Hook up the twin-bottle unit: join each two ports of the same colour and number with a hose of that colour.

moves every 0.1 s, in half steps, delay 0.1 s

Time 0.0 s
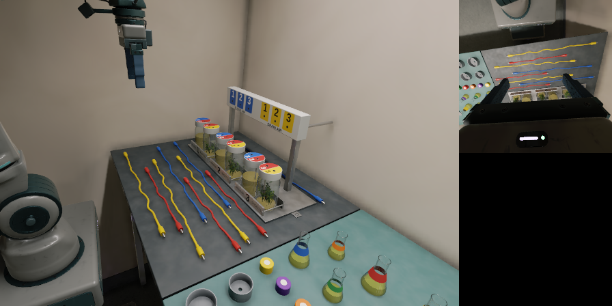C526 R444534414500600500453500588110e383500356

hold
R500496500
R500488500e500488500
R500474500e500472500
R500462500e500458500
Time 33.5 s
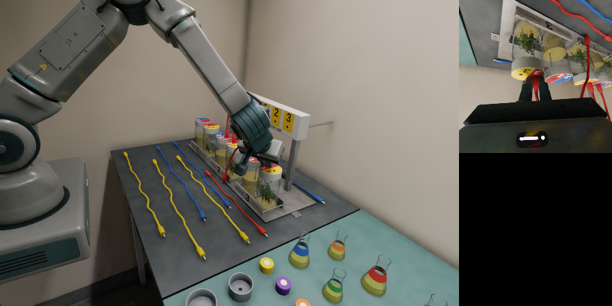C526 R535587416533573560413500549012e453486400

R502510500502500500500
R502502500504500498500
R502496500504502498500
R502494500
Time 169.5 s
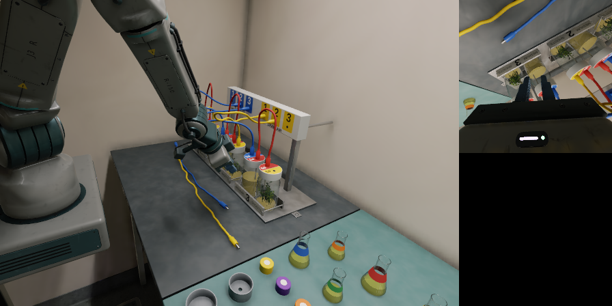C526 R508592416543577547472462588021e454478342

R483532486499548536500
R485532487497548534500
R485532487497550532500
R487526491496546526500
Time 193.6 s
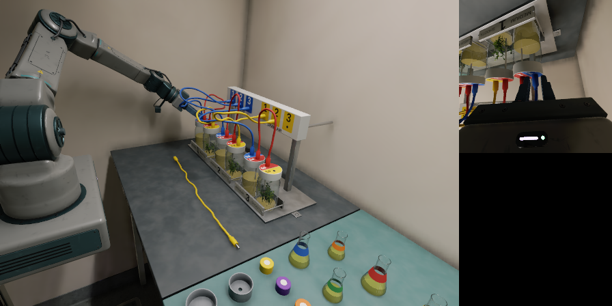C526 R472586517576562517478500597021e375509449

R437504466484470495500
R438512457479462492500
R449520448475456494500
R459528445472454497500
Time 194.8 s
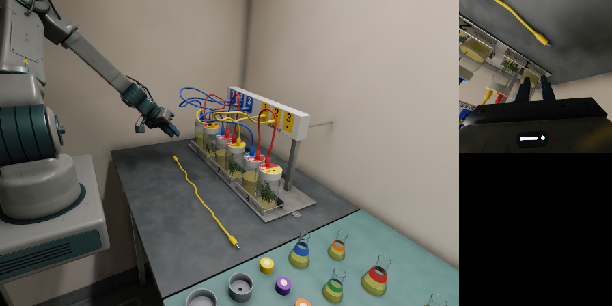C526 R452600489548577541413536534021e371491434

R505530463477448516500e604466497
R507526467480448518500e604474495
R506522473484448520500
R504518476486450519500
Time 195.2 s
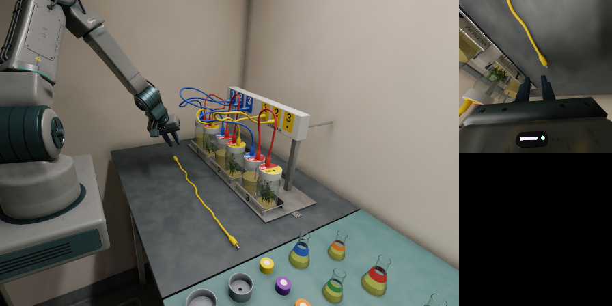C526 R453607481521589541404527489021e395484434

R502514480489456517500
R501508484493464513500
R501506488497472510500
R501504494499478508500
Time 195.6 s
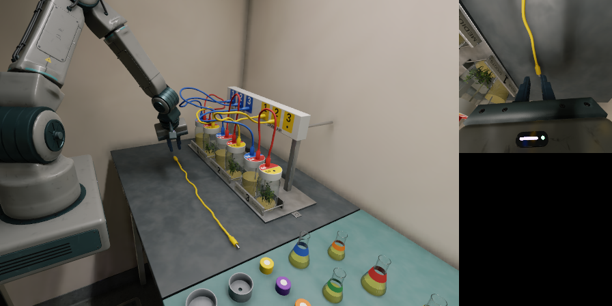C526 R454609478501592539409517462021e404485435

R502502496
hold
hold
hold
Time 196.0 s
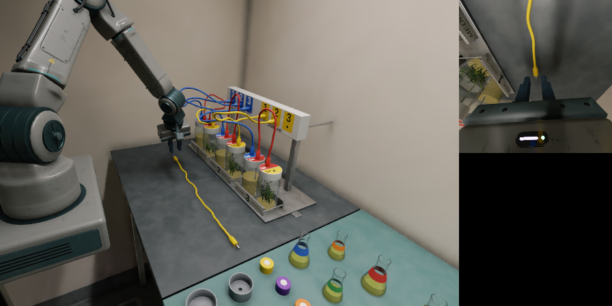C526 R454609477494592538413513453021e407486436

R501520508500500500505
R500538518502500500500
R498554524e506544540
R498554524502502500500e504546540
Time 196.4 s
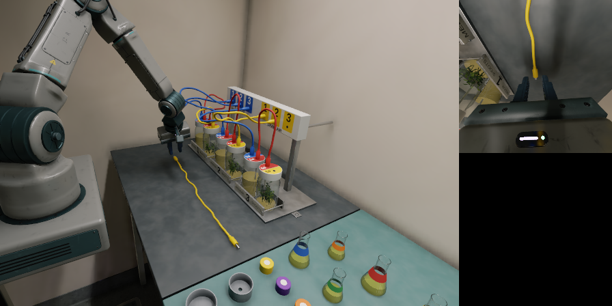C526 R454613479494592538413513453026e408489438

R496546518
R497532514
R499518506
hold
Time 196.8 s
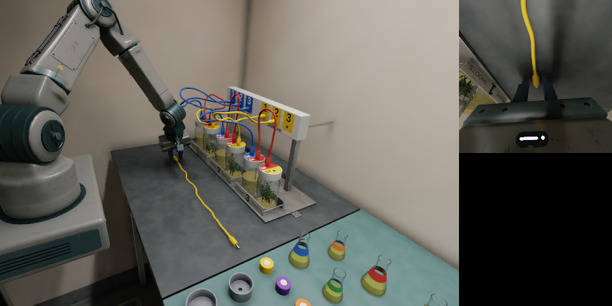C526 R453622483494592539412514454026e408497445

hold
R502502500500500500474
hold
hold
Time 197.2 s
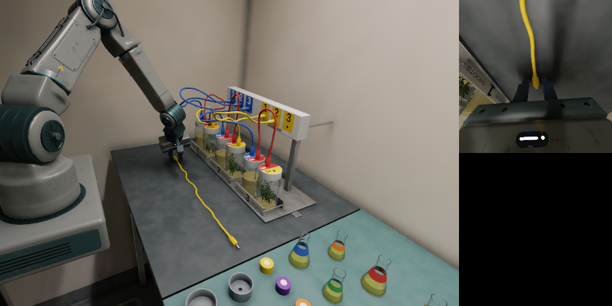C526 R453623483494592539412514454017e409497445

hold
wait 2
R500484498
R497468494502502496500
R488450483503508488500
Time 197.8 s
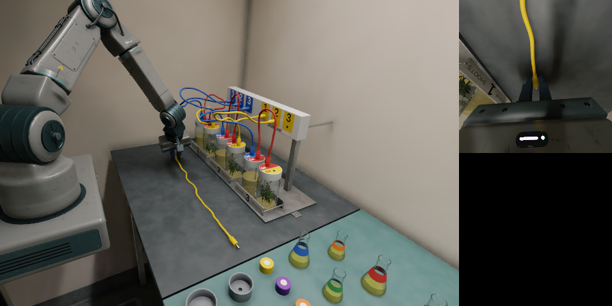C526 R453621483494592539412514454012e409496445

R479442470504512480500e444442453
R472426460506516475500e426430432
R468414453507520471500e418424413
R466400453508524473500e423416386
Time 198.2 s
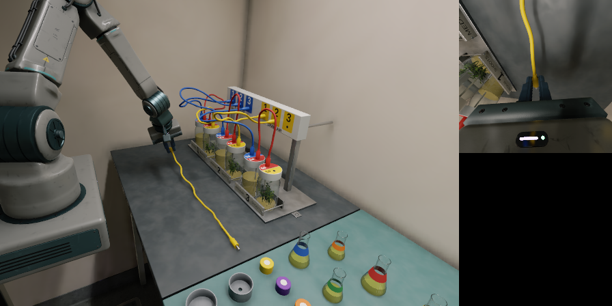C526 R449608477511590542411528463012e399485435

R464390457508524479500e444416367
R469392467507520489500e495418350
R474398474506518499500
R484418483504516504500
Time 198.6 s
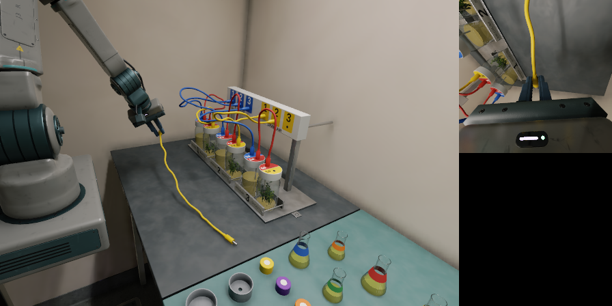C526 R441585468528585544411540480012e393464401

R493444493503510506500
R494466499501506506500
R496474500501504508500
R496474498501502508500
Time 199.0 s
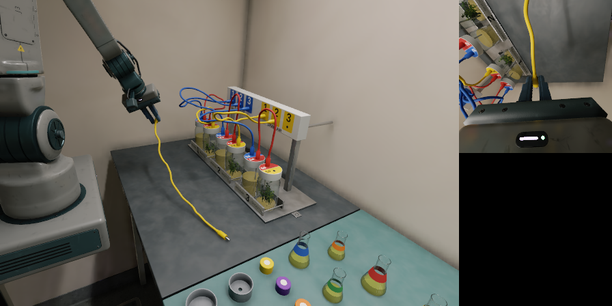C526 R440576467528586543408537486012e403460388

R498472498501502508500
R494474501499504508500
R494474499499504508500
R496474498499504508500
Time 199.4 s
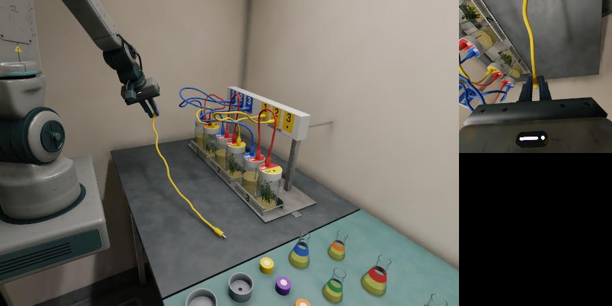C526 R439571466524587542406532488012e405459382

R500466496499504514500
R499452494496506524500
R499440492497508532500
R512434477497512534500
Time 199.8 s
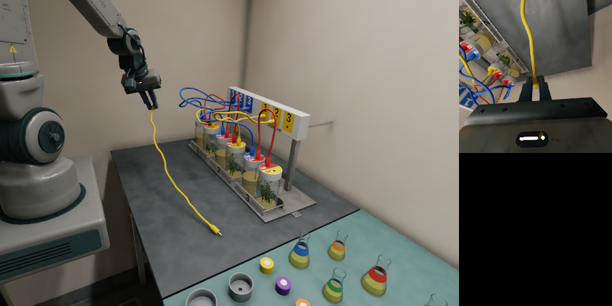C526 R438562465514591540402519491012e405458376

R536430453497516532500
R560438426496520524500
R572452409497526514500
R576464403497530506500
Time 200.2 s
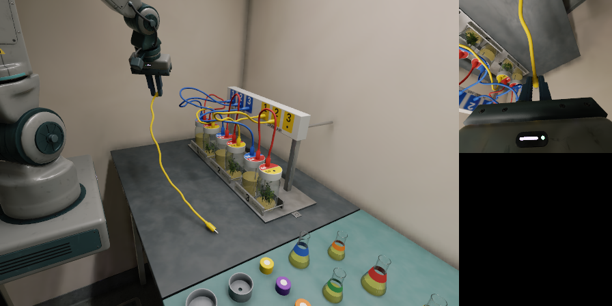C526 R447549454500593538400499502012e405458366

R577470401496530504500
R579472398496530502500
R579472398498532500500
R577470399498534498500
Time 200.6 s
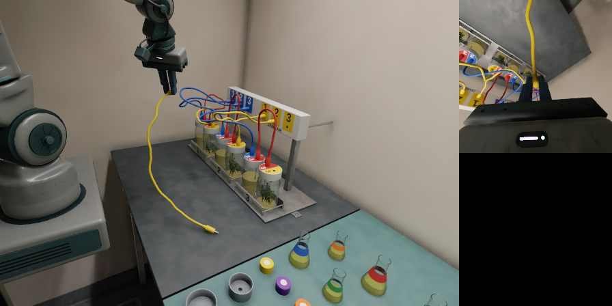C526 R463543434505593536403496524012e402459355

R577470399498534498500
R577472401498534496500
R580472402497534494500
R587474418497534494500
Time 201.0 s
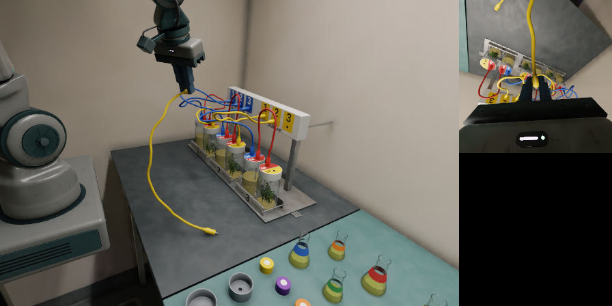C526 R478537414515593533411498546012e398460350

R603478444495534494500
R615484488493534495500
R617488530491530493500
R613488556491528493500
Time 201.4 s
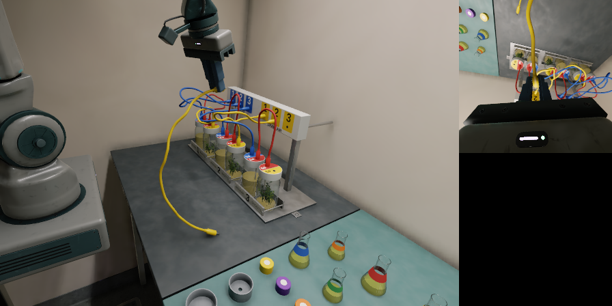C526 R499532405525593525425502566012e402459359

R613490568493526493500
R611502572495524492500
R607520573495522494500
R595548570497520494500
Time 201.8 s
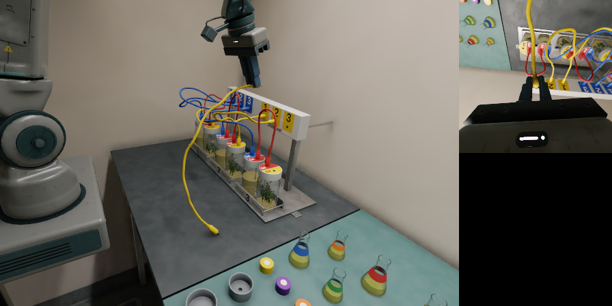C526 R524532420533593515439509579012e422462388

R582578565499518494500
R563598553502514496500
R548606542502508498500
R533600531502504498500
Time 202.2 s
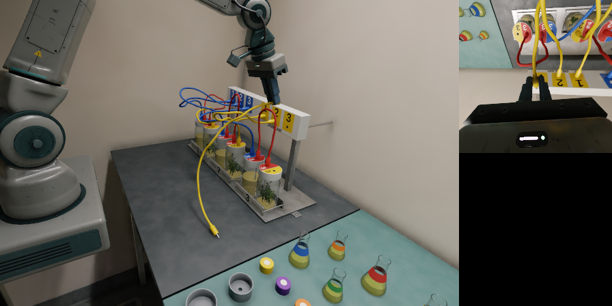C526 R538550431536593511448510585012e436471403

R522588524502504498500
R514570517
R509552511
R505532506
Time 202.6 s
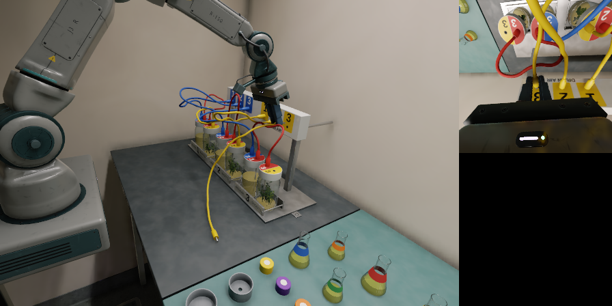C526 R542563434537592511450510586012e441476408

R500514502
hold
hold
R500500500
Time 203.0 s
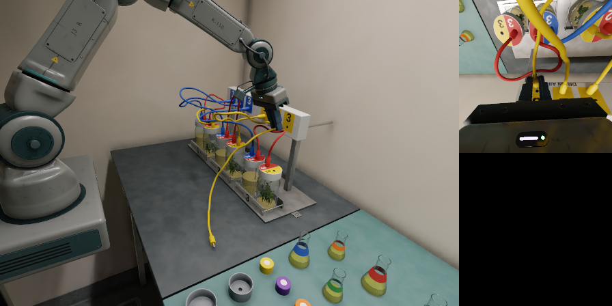C526 R542566435537592511450510586012e442477409

hold
hold
hold
hold
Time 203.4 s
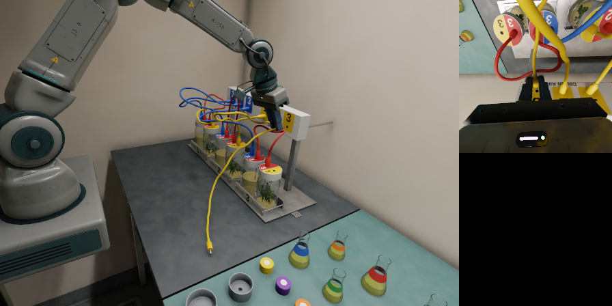C526 R542566435537592511450510586012e443477409

hold
R504500504496502504500
R511498507495504509500
R515500511
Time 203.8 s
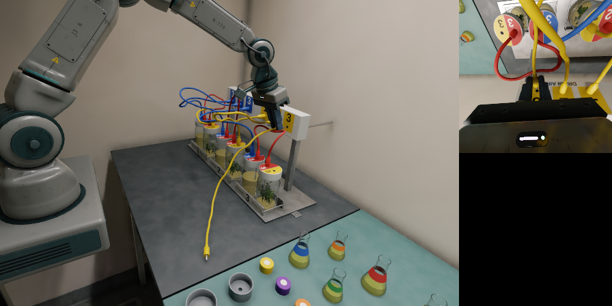C526 R543566436535593509450510586012e444479411

R515500509
R515500507
R517500509
R519502510502500496500
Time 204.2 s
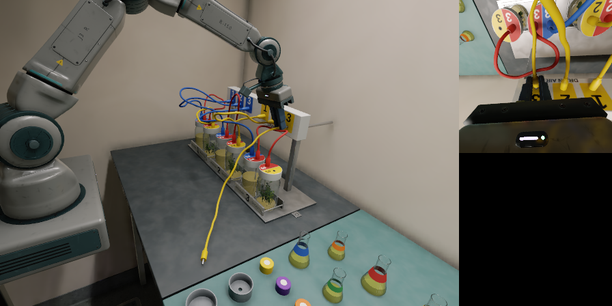C526 R546566437534594508451510586012e446481412

R523502512
hold
hold
R517502509
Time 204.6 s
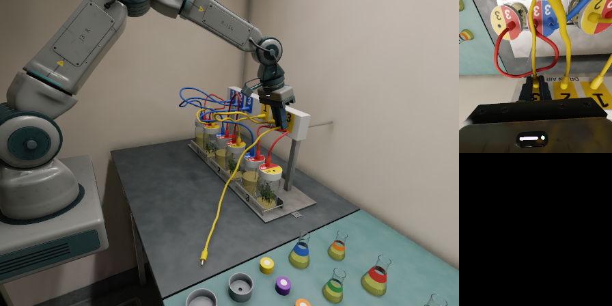C526 R547566438533594508451510586012e447482413

hold
R519502510503500494500
R527504514505500491500
R536504519507498487500e505508508
R538504519507498487500
R534504517505500488500
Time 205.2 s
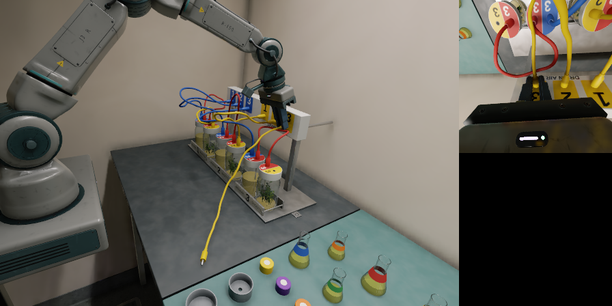C526 R548566438535593510450510586012e448483413

hold
R532504517
hold
hold
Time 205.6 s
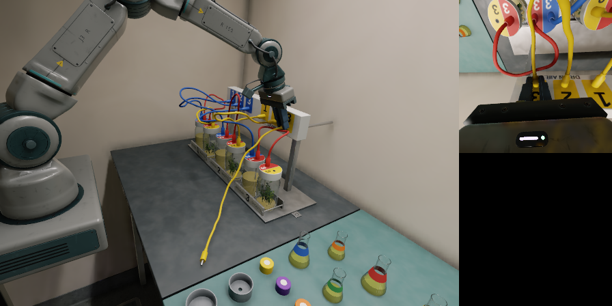C526 R548566439536593509450510586012e448483414

R519502510502500496500
R509500505498502502500
R502500500498502504500
R498498498498502504500
R498498498
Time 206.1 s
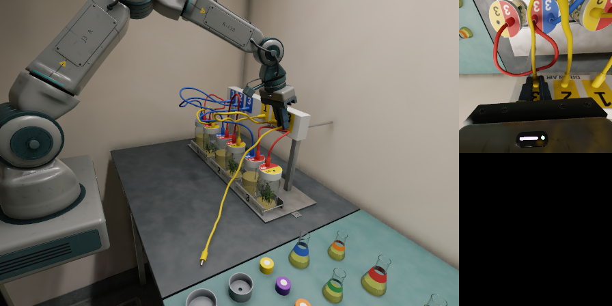C526 R548566439534594508451510586012e448483414

hold
hold
R496498498
R494498497
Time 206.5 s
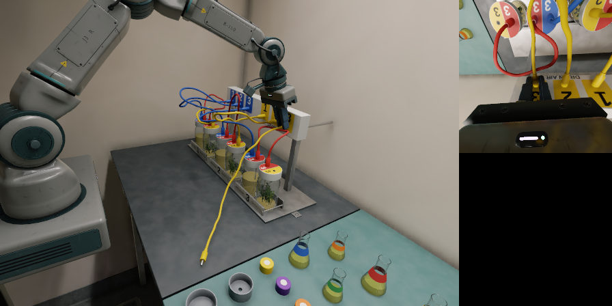C526 R548566439533594508451510586012e448483414

hold
hold
hold
R496500498500500500510
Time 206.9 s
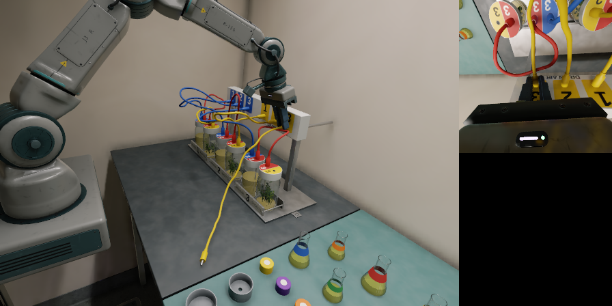C526 R548566439533594508451510587012e447483414

R500500500500500500509
hold
hold
hold
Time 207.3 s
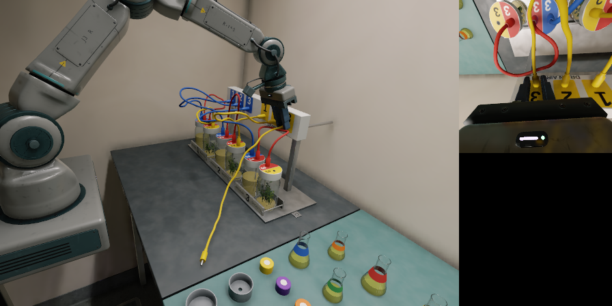C526 R548566438533594508451510587021e448483414

hold
hold
hold
R496480502
R494460497
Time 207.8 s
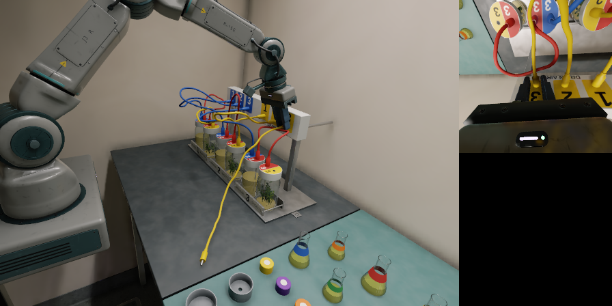C526 R548566438533594508451510587021e447483414

R496444474496496500500
R499444444494494503500
R500446412490490505500
R496454390489488507500
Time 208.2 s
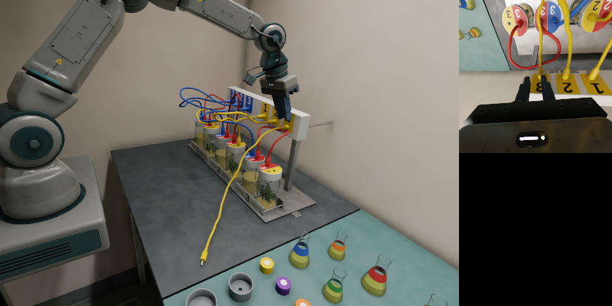C526 R547556434533594506449512585021e445479410

R491466376485484507500
R487480373483482508500
R479496373479480510500
R473510376477478512500
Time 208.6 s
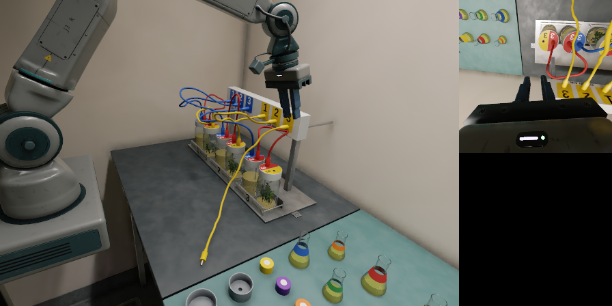C526 R546549410528596500439517578021e444474400

R463528383475476514500e496490478
R458542391475474514500
R449558404473474516500
R444568415473474516500
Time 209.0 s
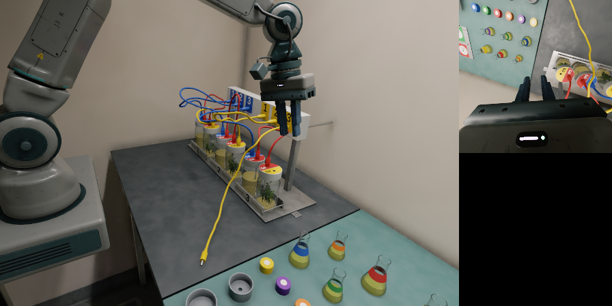C526 R539554386520597488426523563021e443471394

R440578431474472518500
R435582444474472518500
R430588458474474520500
R429592470474476520500
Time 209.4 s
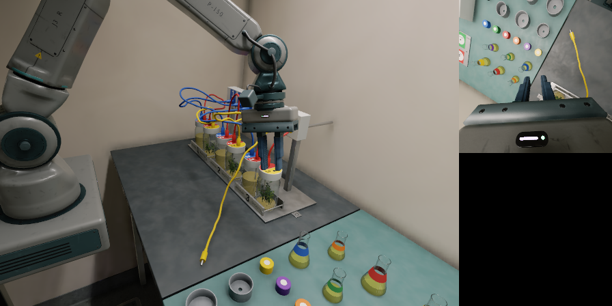C526 R527569370512596474412523542021e443471393

R426594483476478520500
R425594491480480518500e515530553
R424594499482482518500
R426590507483484516500
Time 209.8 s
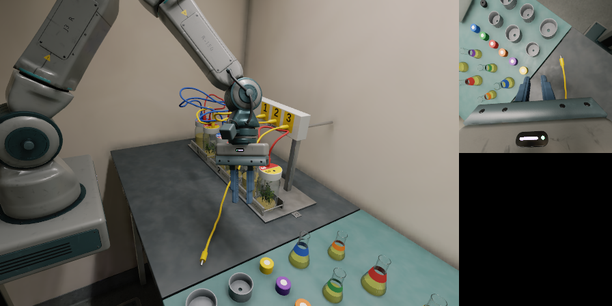C526 R512589366505591459404516524021e446475401

R435578512487486513500
R443566511491490511500
R457550510495494507500
R471536509
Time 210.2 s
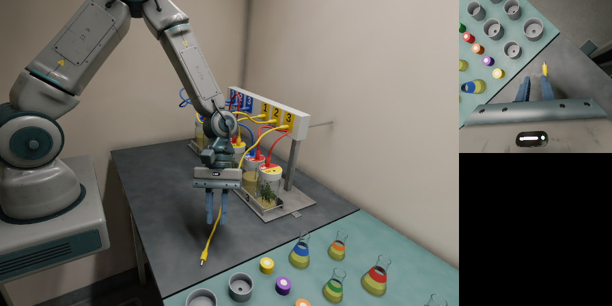C526 R498605367501587451401508513021e449483413

R484518505500500502500
R494506501500500502500
hold
hold
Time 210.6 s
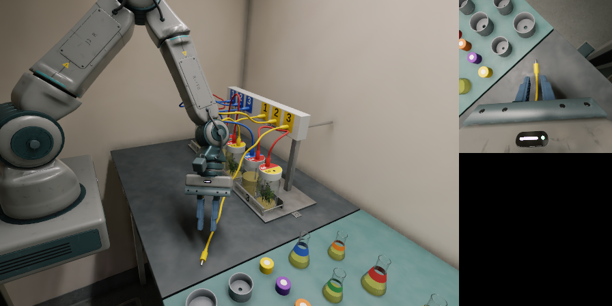C526 R494610368500586450401507512021e450486416

R499518490500502500505
R498536478500504500500
R499550470
R499552470500502500500
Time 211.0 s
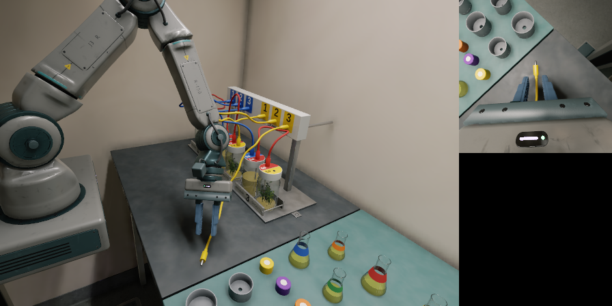C526 R494614366499586450401506513026e453488416

R500544474
R500532482
R499516490
hold
